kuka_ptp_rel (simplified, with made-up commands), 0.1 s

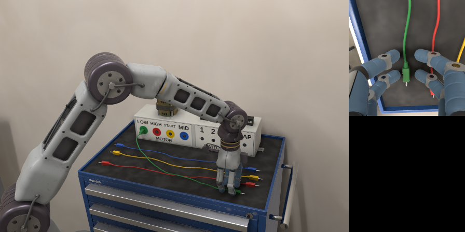R joints 47 34 90 0 56 -46, 690 -442 21, -1 1 -100, 100 -2 -1, 21, tips 18 -18 147, 18 20 146, -18 21 146, -18 -19 146. Torso joints 402. Camera -199 -690 737, 81 39 -44, 40 -91 -6

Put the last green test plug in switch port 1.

PTP_REL {A1 -0.01, A2 0.11, A3 0.11, A4 0.00, A5 -0.22, A6 0.01}
GRIP(13.5)
SET_thumb({thumb_x 0.0, thumb_y 1.7, thumb_z 0.0})
SET_index({index_x 0.0, index_y -1.1, index_z 0.0})
SET_middle({middle_x 0.0, middle_y -1.2, middle_z 0.0})
SET_ring({ring_x 0.0, ring_y 1.5, ring_z 0.0})
